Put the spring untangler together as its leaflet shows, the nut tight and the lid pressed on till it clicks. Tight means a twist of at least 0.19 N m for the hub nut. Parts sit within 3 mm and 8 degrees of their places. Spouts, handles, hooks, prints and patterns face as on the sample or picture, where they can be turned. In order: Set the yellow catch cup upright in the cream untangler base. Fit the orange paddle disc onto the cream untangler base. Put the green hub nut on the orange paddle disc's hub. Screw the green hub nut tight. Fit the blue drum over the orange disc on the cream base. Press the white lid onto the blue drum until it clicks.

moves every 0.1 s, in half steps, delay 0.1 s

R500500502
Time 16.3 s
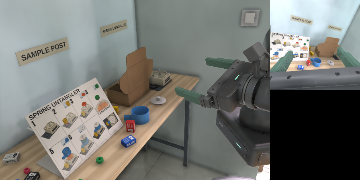C526 R525555373440507580573465558110e586480376

R500494502
R500482502e500484500
R501468504e500466498
R501456502e500456500
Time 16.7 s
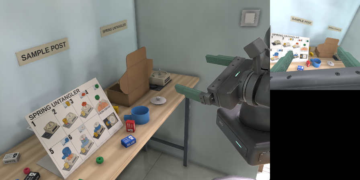C526 R525551373440507580573465558110e587477376

R500448502e502454507
R500448502e502456507
R499458504e500458502
R500460502e500460498
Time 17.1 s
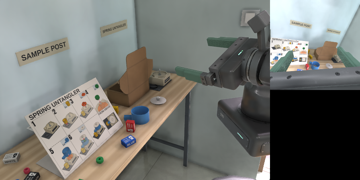C526 R525541373440507580573465558110e587467377

R500460502e500460498
R501460502e500460500
R501462502e500460498
R500470502e498464491
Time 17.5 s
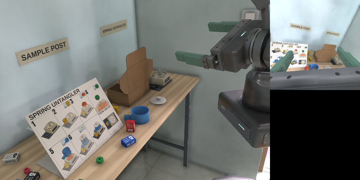C526 R525532373440507580573464558110e587458377

R499486504e496478491
hold
hold
hold
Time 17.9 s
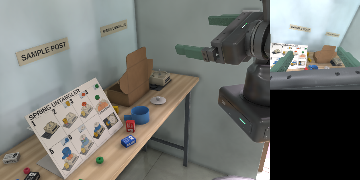C526 R525530373440507580573464558110e586455376

hold
R500498502473502535500
R500498502447506568500
R500498502438508580500
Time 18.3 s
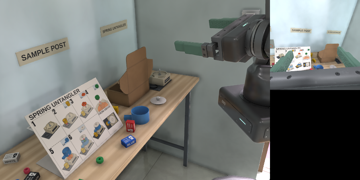C526 R525530373440507580579496561110e586455376

R500498502438508580500
R501500502438506580500
R501500502438506580500
R500498502438506580500
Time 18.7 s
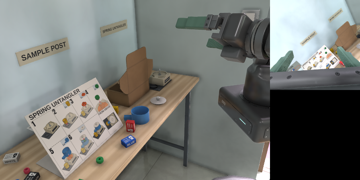C526 R525530373440507579562567541110e587455376

R500498502437506582500
R499500504435508581500
R499500504436508579500
R500498502438506580500
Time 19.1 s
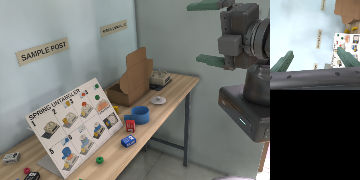C526 R525530373440507579508600498110e586455376

R501498502438506580500
R501500502438506580500
R500500502438508580500
R500500502438508580500
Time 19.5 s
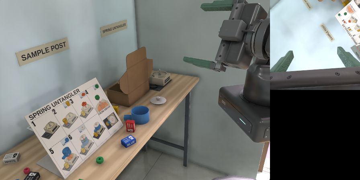C526 R525530372440506579450575456110e586455376

R499498504438506580500
R501498504438506580500
R499500504439508574500
R490506514455512541500
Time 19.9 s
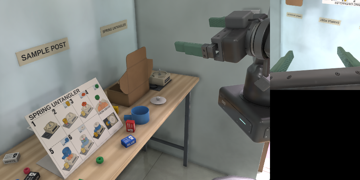C526 R525530373440507580421509440110e586455376

R481510526474516506500
R473514535478518489500
R468518538475520484500
R468520540475522486500
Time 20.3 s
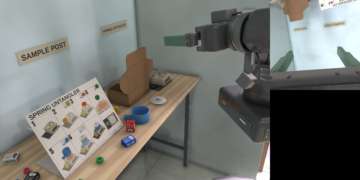C526 R520533379452524585413500451110e583454382

R468520540474522488500
R468520540472520487500
R467520542472520487500
R467522542474520490500
